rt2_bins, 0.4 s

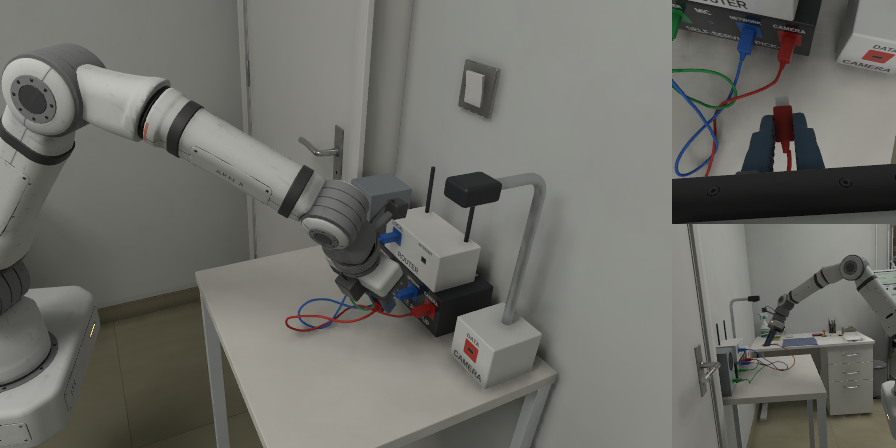R 693 -149 117, 43 28 -86, 54 -84 0, 16. Camera 476 -758 605, 19 85 -48, 98 -19 4

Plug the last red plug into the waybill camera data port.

0 166 80 99 129 127 82 255
